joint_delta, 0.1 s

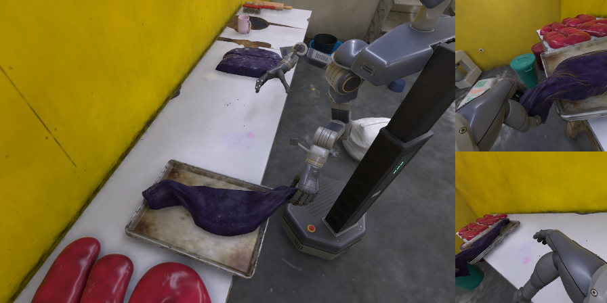R joints -28 50 -27 62 74 -67 8, 341 308 177, -70 43 -57, 49 87 5, 96, tips 16 -20 118, 21 114 120, 4 114 121, -13 115 117, -28 112 97. L joints 74 -15 49 127 7 -70 38, -102 499 66, 13 36 -92, 85 -53 -8, 32, tips 15 -22 125, 21 -72 126, 4 -66 125, -12 -67 122, -27 -68 109. Torso joints 607. Camera -430 916 872, 59 -29 -76, -45 -90 -1

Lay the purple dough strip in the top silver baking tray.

R500500500499500500499500t500499500m500500500r500500500l500500500 L500499499500499500501483t500495500i500502499m500505500r500505500l500505500
